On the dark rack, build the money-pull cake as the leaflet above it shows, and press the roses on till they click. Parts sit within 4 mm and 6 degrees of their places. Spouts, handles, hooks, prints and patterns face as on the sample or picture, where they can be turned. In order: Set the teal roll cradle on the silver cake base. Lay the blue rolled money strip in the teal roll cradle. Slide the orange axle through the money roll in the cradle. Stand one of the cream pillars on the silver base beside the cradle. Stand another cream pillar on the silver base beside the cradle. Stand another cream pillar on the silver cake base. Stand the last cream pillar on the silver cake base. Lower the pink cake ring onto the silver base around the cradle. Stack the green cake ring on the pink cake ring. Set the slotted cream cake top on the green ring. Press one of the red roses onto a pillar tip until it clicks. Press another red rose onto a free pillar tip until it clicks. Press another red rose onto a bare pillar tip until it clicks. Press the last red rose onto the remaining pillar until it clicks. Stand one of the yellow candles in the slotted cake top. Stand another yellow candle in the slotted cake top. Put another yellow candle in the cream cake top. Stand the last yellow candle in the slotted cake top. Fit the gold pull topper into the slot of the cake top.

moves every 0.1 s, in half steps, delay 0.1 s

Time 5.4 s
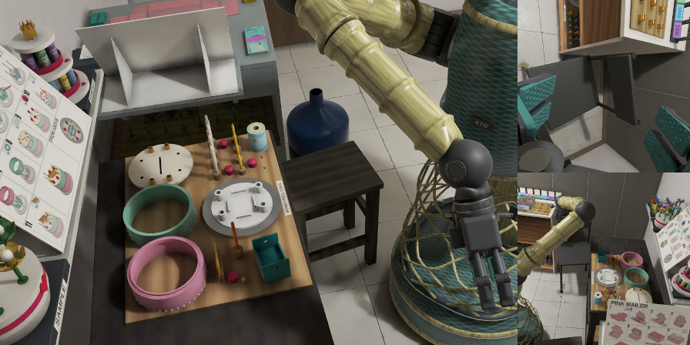C544 R575721395516576437476441423112e508635525

R426522500483518464500e477494541
R438520507484508473500e488488535
R470516511483490496500e511474518
R489512506481476516500e531464501
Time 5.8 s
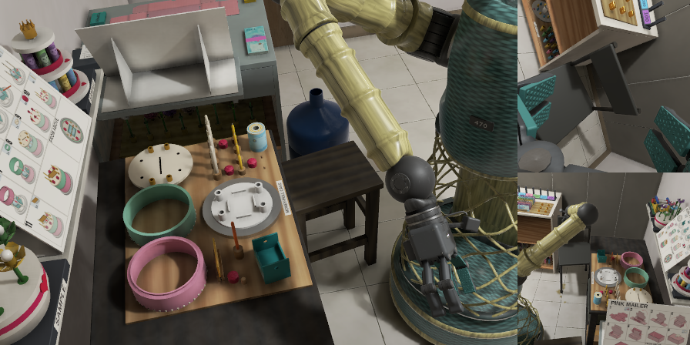C544 R561726395526563427456440433112e504634533

R487514502485472524500
R472522505492474522500
R451526511496476520500e545462491
R443526517500478518500e538468496
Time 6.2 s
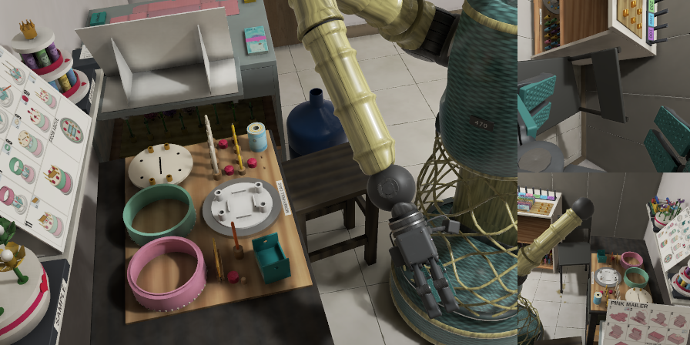C544 R556730396531560426480428433112e510627533

R437530527506480518500e531474498
R429534536511482518500e532474496
R425532544514484517500e534474498
R424530551518484519500e535474496
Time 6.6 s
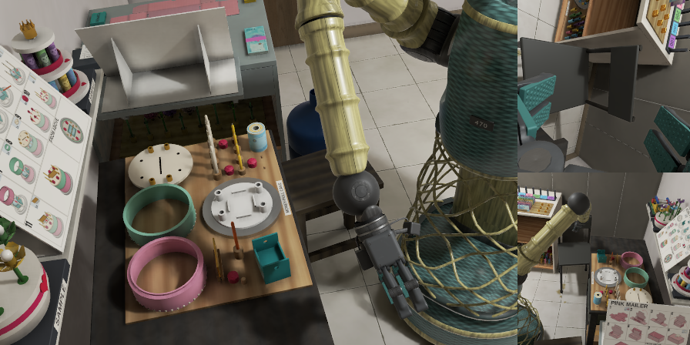C544 R541737403533568434501430428112e516621533

R422528557521484518500e535476496
R418526561524486518500e534478495
R415522567527490518500e532478496
R416516570527492518500e532478496
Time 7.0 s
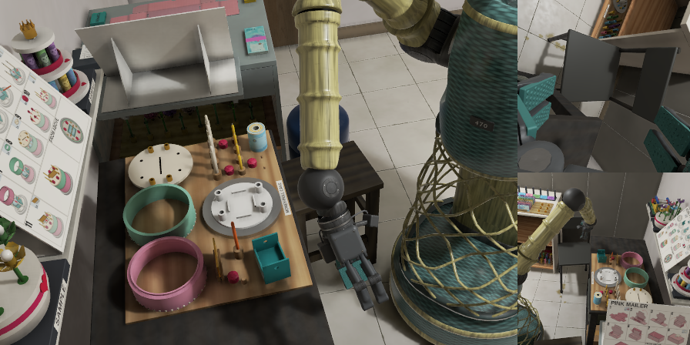C544 R524743416530581450518444419112e522617533

R417512571527494518500e532480496
R416506573528496519500e530482496
R419502572528498519500e528484495
R424496569527500518500e527484497
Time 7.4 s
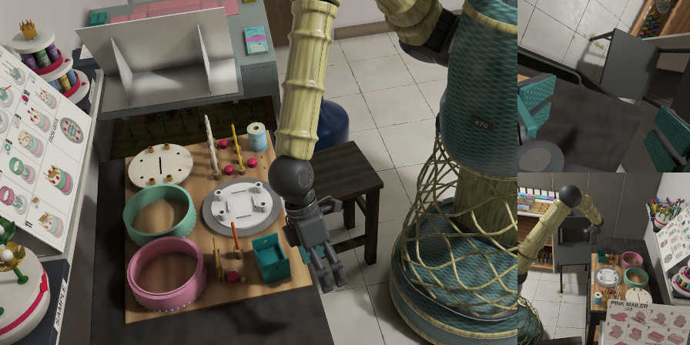C544 R505745432521593469528464411112e527612533

R430492566525500517500e525486495
R436488561522500514500e522488496
R443488557521502513500e521490497
R450486549518502513500e520492496
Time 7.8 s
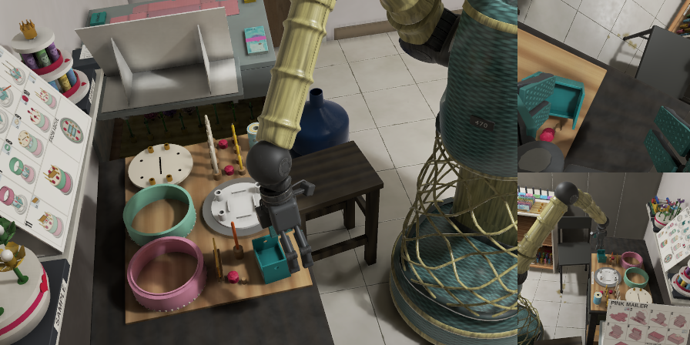C544 R490743447510598486530483406112e531609534

R458486543516502512500e517492496
R466488534513502509500e514494496
R473490525510502506500e511496496
R481492518508502507500e508498497
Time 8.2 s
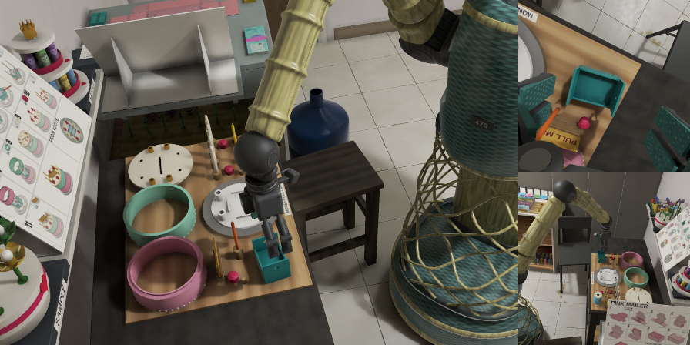C544 R480741456502600496530496405112e534608534

R490496512
R499498504502500501500
hold
hold
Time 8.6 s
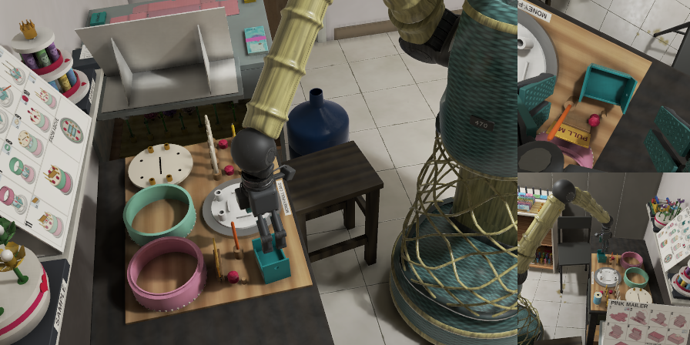C544 R478740459500600499529499404112e535607534

hold
hold
R501500498
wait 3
R501512498500500500489
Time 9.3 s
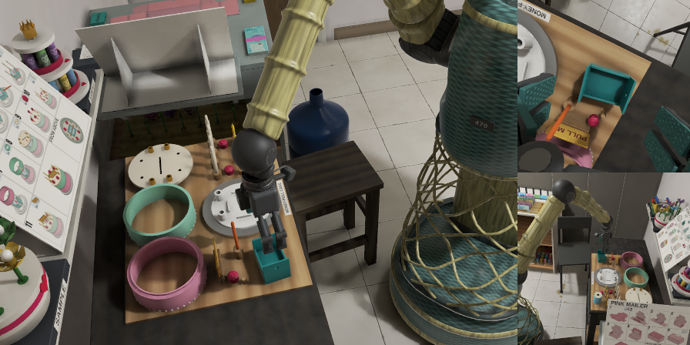C544 R478740458500600499529499404112e535607534

R503528497
R502552494
R502568494
R501568496
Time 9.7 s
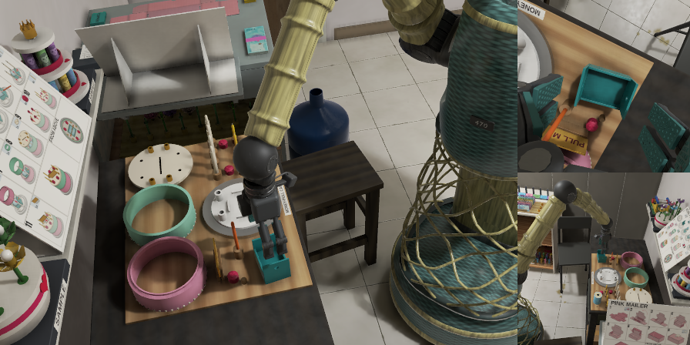C544 R479746458500600499529499404101e534610531

R501558498
R502542501500500500500
R500526500
hold
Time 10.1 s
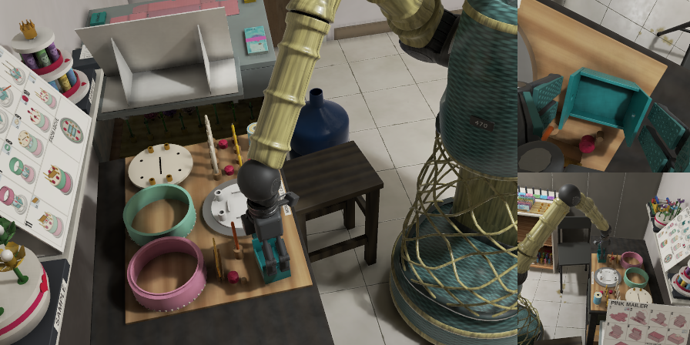C544 R479759457500600500529500404101e530616525

R502502501
R502498501500500500474
hold
hold
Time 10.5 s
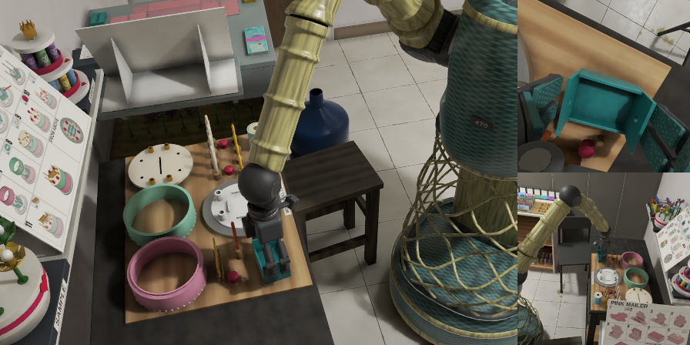C544 R479761457500600500529500404101e529617524

hold
R501500498
hold
hold
R500486500
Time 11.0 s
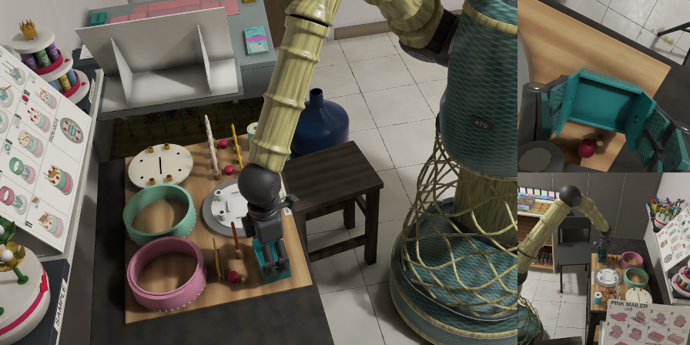C544 R479760457501600500529500404083e529617524

R500466500
R500436503500502500500
R498416509500504500500
R486428538500506500500
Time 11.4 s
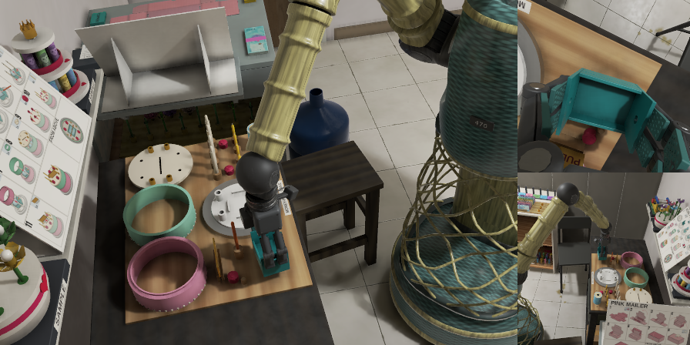C544 R479751458500600500528499404083e532613527

R474456570500506500500
R464480590500506500500e486474565
R463494598500506500500e480482562
R465498599503506500500e482484561
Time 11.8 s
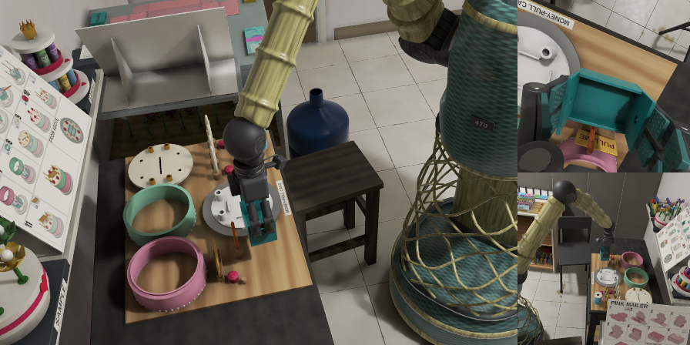C544 R472742473500600499524499403083e533606540

R463498600503506500500e483486559
R462500599502506501500e484488558
R463506595500506500500e484492555
R472526579500506500500e478504534
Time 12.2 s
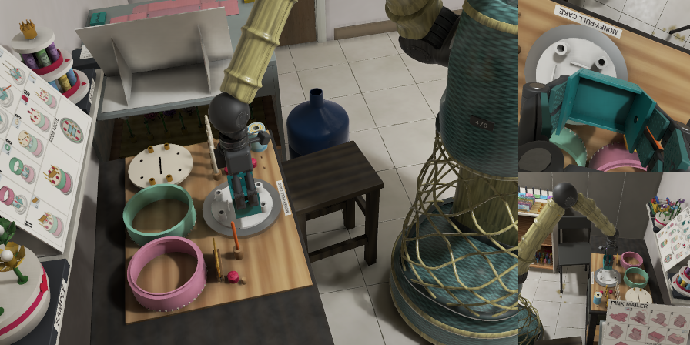C544 R464743495500600499519499402083e529602554

R480544554502504501500e474514512
R488546529502504501500
R496534510
R500516503
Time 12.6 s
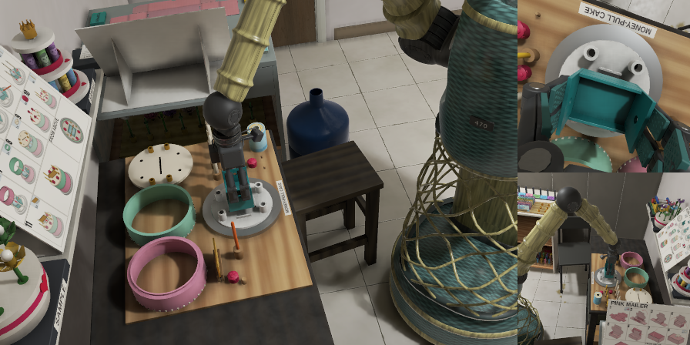C544 R460752506500600499516499401083e523605559

hold
R501498498
hold
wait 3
R503502497501500498500
